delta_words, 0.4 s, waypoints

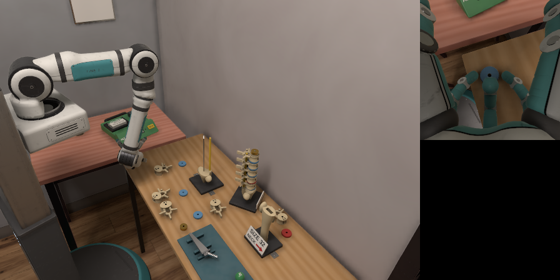R -370 926 1202, -15 62 77, 67 64 -38, 94, tips 0 -114 133, 103 -33 136, 18 25 147, 13 -17 94, -29 -10 146. Base. Camera 963, 0 56 83, 100 -1 0

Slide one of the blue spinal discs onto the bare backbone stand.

R down 15 away 2 tipaway 0 open 1t500499500i500500500m500500500r500500500l500500500
